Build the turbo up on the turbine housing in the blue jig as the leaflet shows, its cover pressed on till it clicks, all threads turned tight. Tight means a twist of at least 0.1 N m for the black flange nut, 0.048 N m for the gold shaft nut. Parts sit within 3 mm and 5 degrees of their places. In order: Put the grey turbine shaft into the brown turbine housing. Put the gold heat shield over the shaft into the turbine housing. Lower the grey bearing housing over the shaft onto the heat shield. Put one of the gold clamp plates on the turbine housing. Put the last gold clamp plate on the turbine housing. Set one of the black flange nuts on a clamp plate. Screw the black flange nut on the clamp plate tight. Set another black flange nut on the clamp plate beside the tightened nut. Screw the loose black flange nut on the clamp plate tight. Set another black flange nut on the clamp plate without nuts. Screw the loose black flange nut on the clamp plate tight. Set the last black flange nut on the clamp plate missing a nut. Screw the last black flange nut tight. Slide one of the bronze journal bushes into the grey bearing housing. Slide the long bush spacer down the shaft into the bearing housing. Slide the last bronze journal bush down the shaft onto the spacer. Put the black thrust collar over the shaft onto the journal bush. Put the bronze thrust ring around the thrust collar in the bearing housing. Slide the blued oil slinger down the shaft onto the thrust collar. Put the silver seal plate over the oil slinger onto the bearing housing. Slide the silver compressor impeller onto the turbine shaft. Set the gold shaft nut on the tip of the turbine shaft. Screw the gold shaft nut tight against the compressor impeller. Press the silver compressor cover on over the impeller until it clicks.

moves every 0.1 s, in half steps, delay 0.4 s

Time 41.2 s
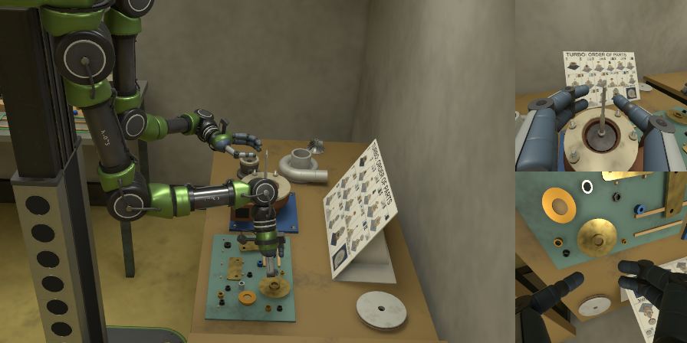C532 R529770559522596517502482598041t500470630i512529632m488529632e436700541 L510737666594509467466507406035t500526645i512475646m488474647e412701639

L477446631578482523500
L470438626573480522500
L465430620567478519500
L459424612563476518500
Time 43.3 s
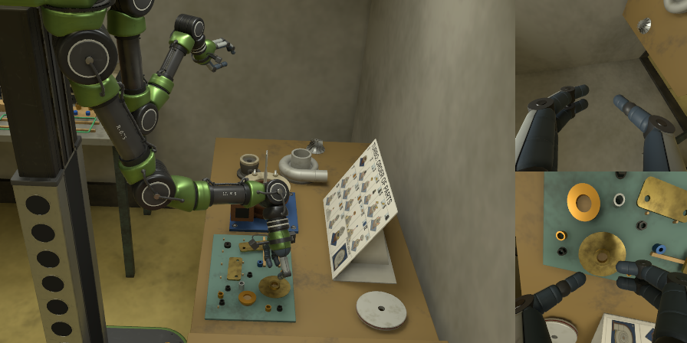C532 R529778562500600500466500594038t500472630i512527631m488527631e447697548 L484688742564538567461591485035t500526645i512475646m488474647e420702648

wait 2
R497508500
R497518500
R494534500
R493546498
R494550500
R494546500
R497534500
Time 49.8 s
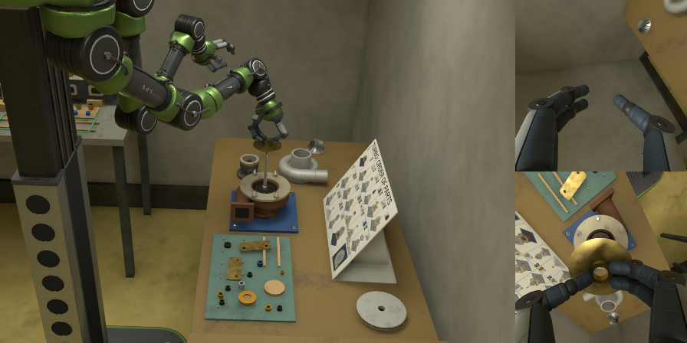C532 R521727660500600500413500549019t500482629i512518631m488518631e458669596 L484688742564538567461591485035t500526645i512475646m488474647e419702647

hold
R499496496
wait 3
R497502497
R497508497
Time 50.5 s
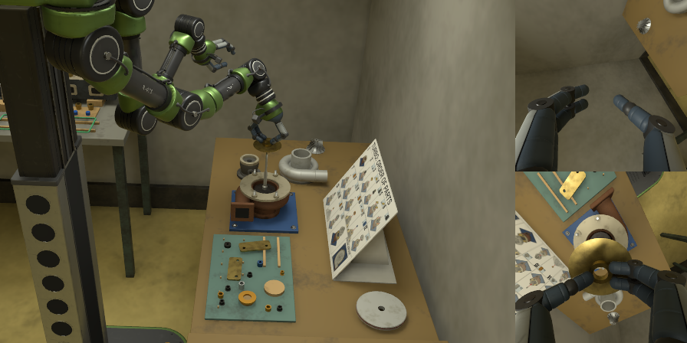C532 R521727660500600500413500549019t500482629i512518631m488518631e458669596 L484688742564538567461591484035t500526645i512475646m488474647e419702647

R497518500
R497530500
R497540500
R497548497503502497500
R497554497510502493500
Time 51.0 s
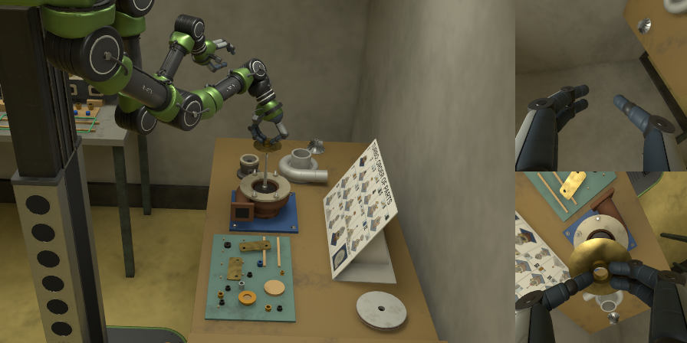C532 R521728660500600500413500549019t500482629i512518631m488518631e458669596 L484688742564538567461591484035t500526645i512475646m488474647e419702647

R496560493522500488500
R495566491532500481500
R495568488539500477500
R493570490538500479500
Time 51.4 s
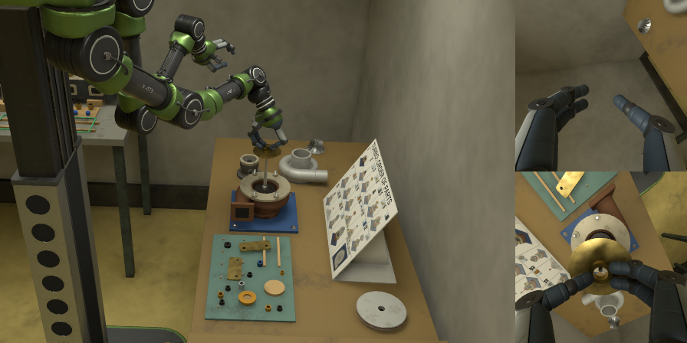C532 R521734660500600500413500549019t500482629i512518631m488518631e459668597 L484688742564538567461591484035t500526645i512475646m488474647e419702647

R495570491530500483500
R496566496520500489500
R497562497
R499552499
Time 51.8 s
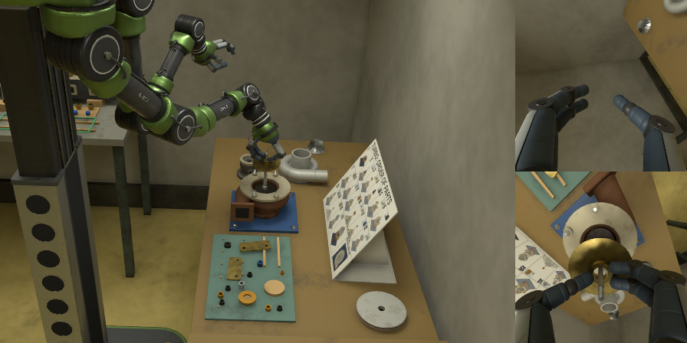C532 R521746660509598516413500550019t500482629i512518631m488518631e453678588 L484688742564538567461591484035t500526645i512475646m488474647e419702647

R499540499
R497526497
R497516497
hold
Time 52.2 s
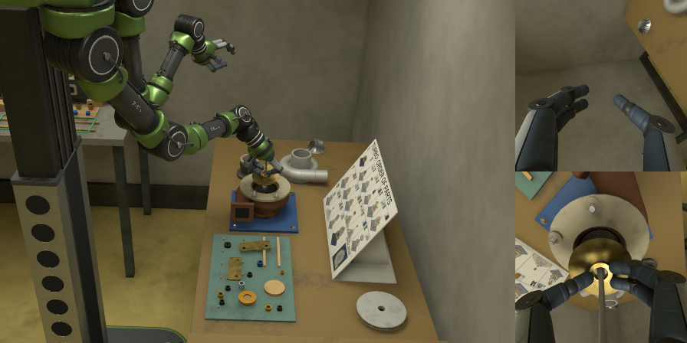C532 R521758659517594529413500550019t500482629i512518631m488518631e450684582 L484688742564538567461591485035t500526645i512475646m488474647e419702648

hold
hold
Rt500510494i500492496m500492496 L506512500500502506500t500505500i500495500m500496500
R497498497t500503498i500497499m500497499 L513528502498506510500t500513500i500487500m500487500
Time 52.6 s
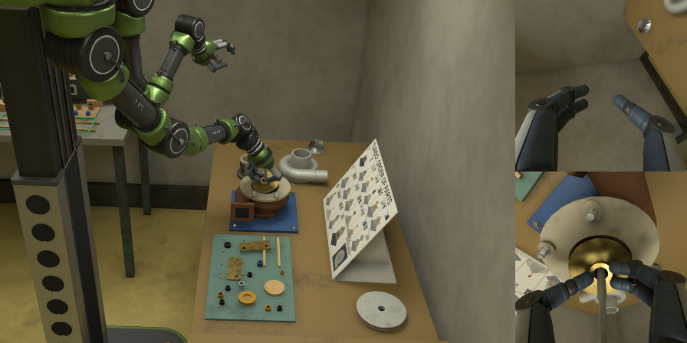C532 R521764659517594530413500550019t500482629i512518631m488518631e451682584 L484688742564538567461591484035t500526645i512475646m488474647e419702648

Rt500499500i500501500m500501500 L528558504495514521500t500521500i500479500m500480500
Rt500498500i500502500m500502500 L541580506492522529500t500524500i500476500m500475500
Rt500496500i500504500m500504500 L552602503490528536500i500482500m500482500
Rt500492500i500508500m500508500 L557612499489532541500
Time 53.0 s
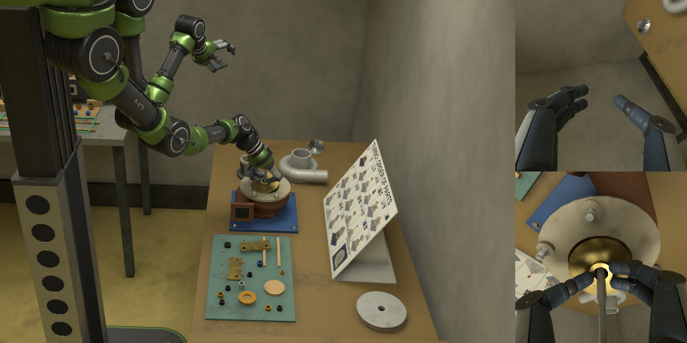C532 R521764660517594530413500550019t500482629i512518631m488518631e451682584 L484689742564540566460590485039t500529645i512472647m488473647e419702648

R497490497t500491500i500509500m500508500 L555616492489534543500
R496480493 L553616486490536545500
R492464486 L548616478488538546500
R488452478i500501499 L545616469488540549500
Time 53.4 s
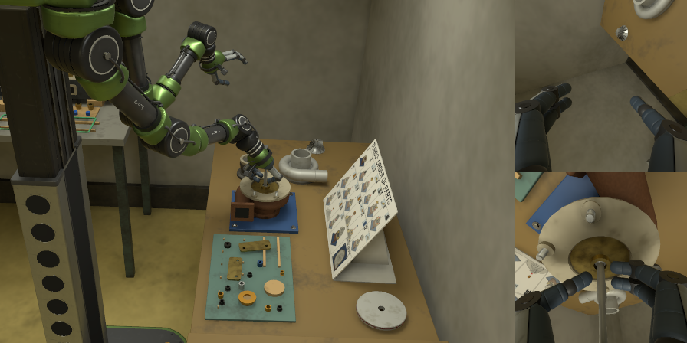C532 R521764659517594530413500550024t500479629i512520631m488521631e451682584 L492704743563553556443581487088t500553646i512448647m488448647e422701651

R483444470 L541616462487544550500
R477442464 L536616456487546553500
R473446457 L529614449484550556500
R473452451 L522610441484552559500
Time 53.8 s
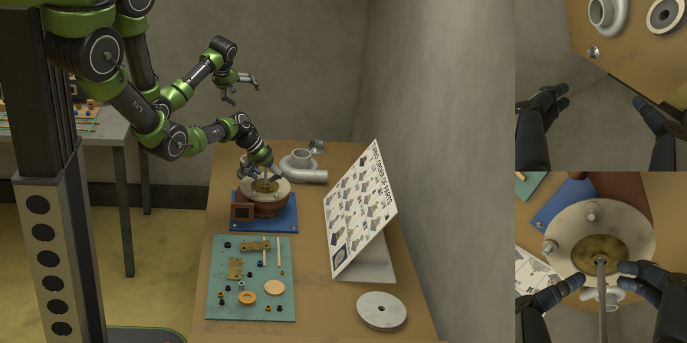C532 R520760658517594530413500550039t500471629i512528631m488527631e450684582 L501725741556573539422562497091t500555645i512446647m488446647e428701657

R475464438501504501500 L512604434482556563500
R482478422503510506500 L507594431484556562500
R488498399505518512500 L499574441485546552500
R493516381508526514500 L496550455489534538500
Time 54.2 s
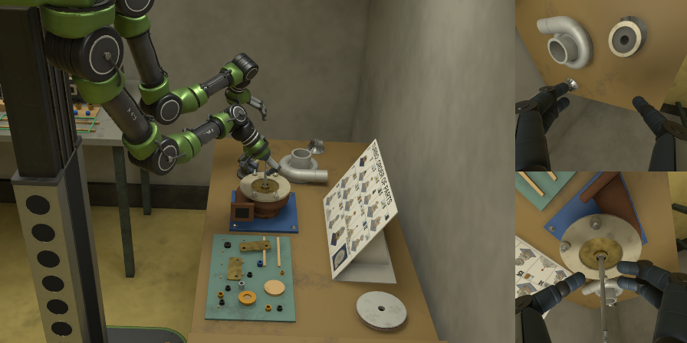C532 R517751652517594530413500550039t500471629i512528630m488528631e444690574 L507746732537591518408534518091t500555645i512446647m488446647e436699662

R492526365511532517500 L494526473494520522500
R485528358512536519500
R477524358513538520500
R468522357513538520500
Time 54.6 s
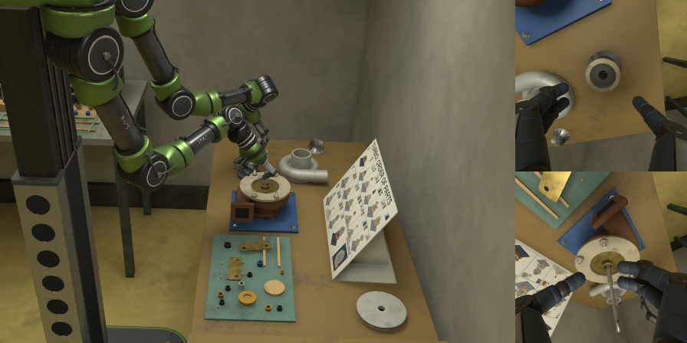C532 R514748638515594531417495556039t500471629i512528630m488528631e439695564 L508762722507600502411505545091t500555645i512446647m488446647e447695665

R457516360515538519500
R448510362515540519500
R438502366515540519500
R430494372516542520500
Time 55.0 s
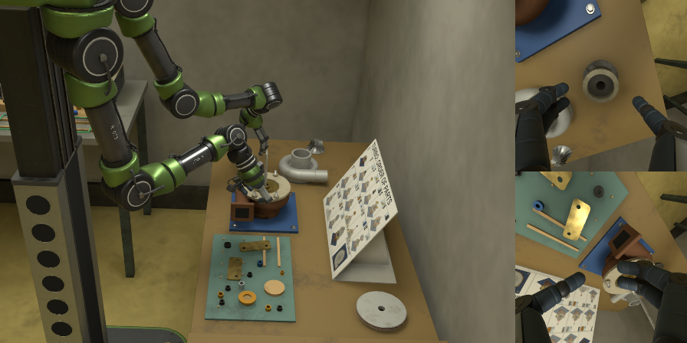C532 R511753615512593535432482571039t500471629i512528630m488528631e432700549 L507765719500600500414500550091t500555645i512446647m488446647e450694666

R417486378518542522500
R408478386519544520500
R399468397521544519500
R393460408521544519500
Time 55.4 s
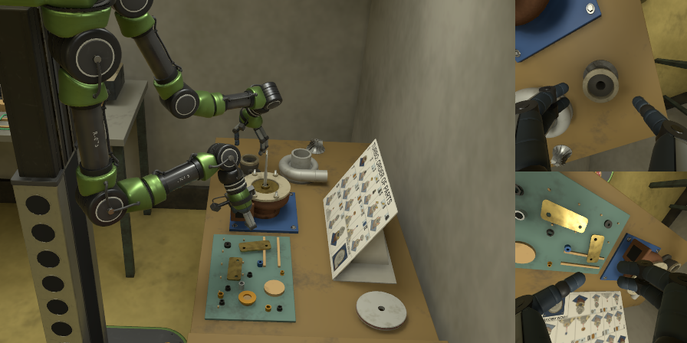C532 R502754591510590541453468582039t500471629i512528630m488528631e419702536 L507765719500600500413500550091t500555645i512446647m488446647e450694666

R390448422523544519500
R388438435523544519500
R389430451525542518500
R395428464523540516500
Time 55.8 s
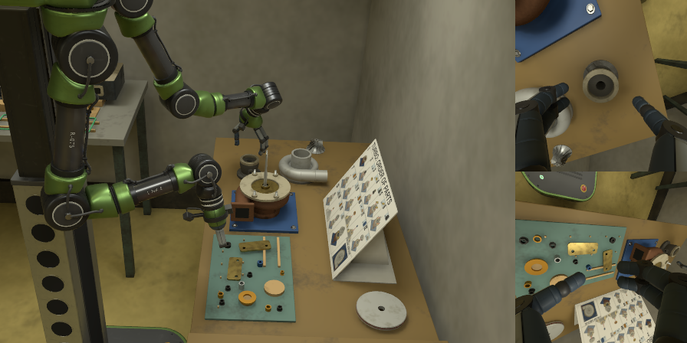C532 R487750572512586549480453586039t500471629i512528630m488528631e399699527 L507765719500600500413500550091t500555645i512446647m488446647e450694666

R416438477518532513500
R441454487514522509500
R468474495
hold
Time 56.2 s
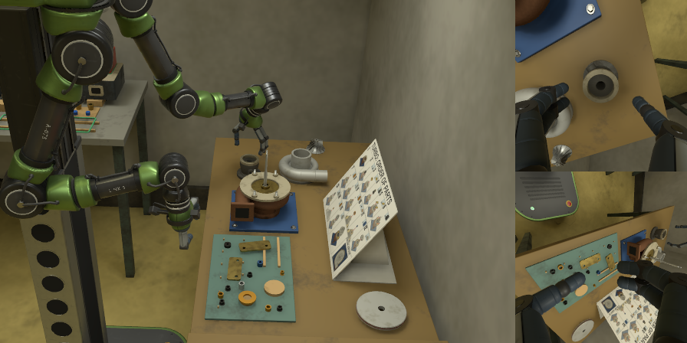C532 R467739561517580558508440580039t500471629i512528630m488528631e377692528 L507765719500600500413500550091t500555645i512446647m488446647e450694666

hold
R499500499500500500500
hold
hold
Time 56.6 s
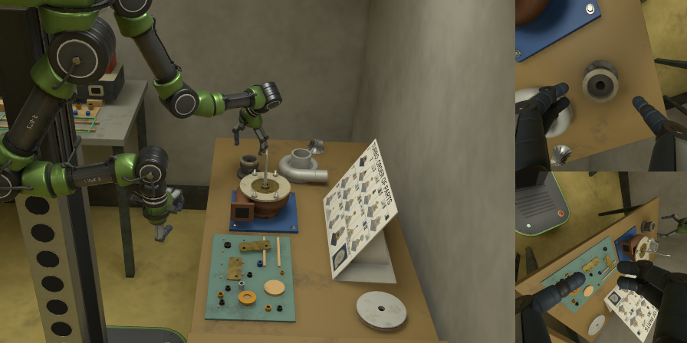C532 R458731559521576561521435573039t500471629i512528630m488528631e365684533 L507765719500600500413500550091t500555645i512446647m488446647e450694666

L497508500
L500522500
L500542500501498499500
L500556500
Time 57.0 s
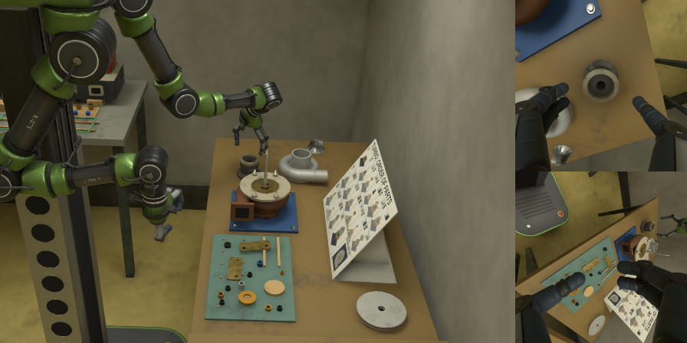C532 R458731559520576561521435573039t500471629i512528630m488528631e364684533 L507765719500600500413500550091t500555645i512446647m488446647e450694666

L499560499
L497554500
L499540501
L499526501
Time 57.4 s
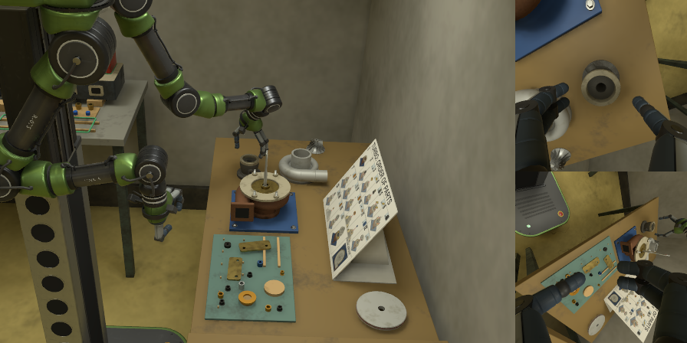C532 R458731559521576561521435573039t500471629i512528630m488528631e364684533 L507769719500600500413500550091t500555645i512446647m488446647e451694666

L499512499
hold
hold
hold
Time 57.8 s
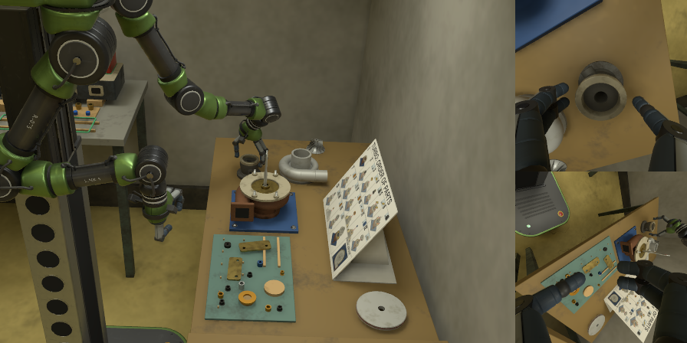C532 R458731560520576561521435573039t500471629i512528630m488528631e364684533 L507779720500600500413500549091t500555645i512446647m488446647e454692668

hold
hold
hold
L499498501
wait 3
Lt500496500i500504500m500504500
